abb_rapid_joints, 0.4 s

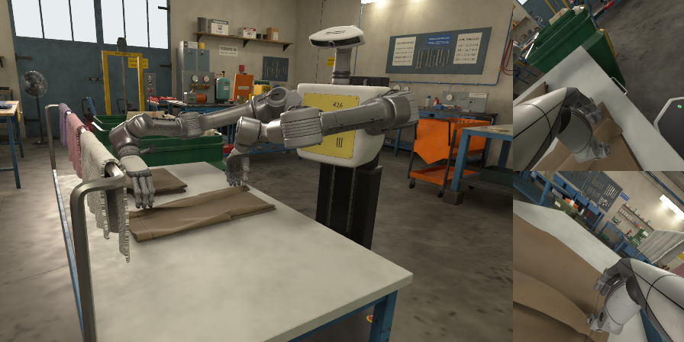R joints 46 59 -36 86 108 -65 -52, 683 -299 858, 6 19 -98, 26 94 20, 44, tips 14 21 134, 25 81 135, 7 81 135, -11 82 132. L joints 89 2 -87 114 68 -56 27, 285 -265 844, 6 19 -98, 30 93 20, 44, tips 14 -21 135, 25 -81 136, 7 -81 136, -11 -82 132. Torso joints 651. Base. Camera 1208 584 1236, -74 -62 -26, -65 76 4
T_ROB_R: MoveAbsJ [46.4,59.1,-36.2,86.4,108.2,-65.4,-52.3], vmax, fine, tool0;
T_ROB_R: g_MoveTo 44.2;
T_ROB_R: Set_thumb [13.7,20.7,134.1];
T_ROB_R: Set_index [24.9,80.8,134.9];
T_ROB_R: Set_middle [6.5,81.4,135.2];
T_ROB_R: Set_ring [-11.2,81.6,131.8];
T_ROB_L: MoveAbsJ [89.5,1.6,-87.1,113.7,68.0,-56.4,26.8], vmax, fine, tool0;
T_ROB_L: g_MoveTo 44.1;
T_ROB_L: Set_thumb [13.6,-20.9,134.8];
T_ROB_L: Set_index [25.0,-80.9,135.7];
T_ROB_L: Set_middle [6.6,-81.4,135.6];
T_ROB_L: Set_ring [-11.0,-81.8,131.8];
Set_torso [650.7];
Set_base [0.0,0.0,0.0];

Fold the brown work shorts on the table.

T_ROB_R: MoveAbsJ [45.9,66.6,-41.3,104.6,101.1,-64.3,-38.8], vmax, fine, tool0;
T_ROB_R: g_MoveTo 44.4;
T_ROB_R: Set_thumb [13.8,21.2,134.1];
T_ROB_R: Set_index [24.9,80.2,134.9];
T_ROB_R: Set_middle [6.5,81.1,135.1];
T_ROB_R: Set_ring [-11.1,80.9,131.8];
T_ROB_L: MoveAbsJ [82.4,6.6,-87.7,117.5,59.1,-50.1,26.5], vmax, fine, tool0;
T_ROB_L: g_MoveTo 44.3;
T_ROB_L: Set_thumb [13.7,-20.6,134.8];
T_ROB_L: Set_middle [6.6,-81.2,135.6];
T_ROB_L: Set_ring [-11.0,-81.5,131.7];
Set_base [0.0,0.1,0.0];
